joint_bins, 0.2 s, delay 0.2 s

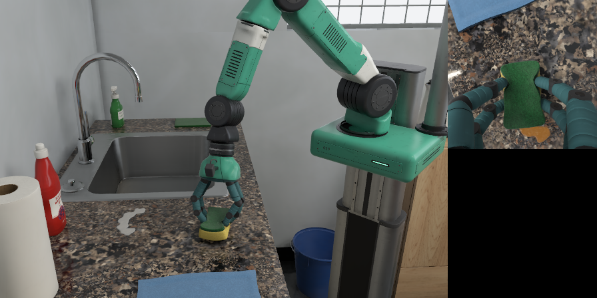R joints 23 41 118 57 16 -13, 521 -131 955, 28 14 -95, 44 -90 0, 39, tips 18 -29 146, 18 26 146, -18 31 146, -18 -30 146. Torso joints 901. Camera 1153 463 1489, -69 -62 -38, -67 74 0

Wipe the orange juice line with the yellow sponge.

128 136 128 153 124 102 48 128 128 128 128 128 128 128 128 128 128 128 128 128
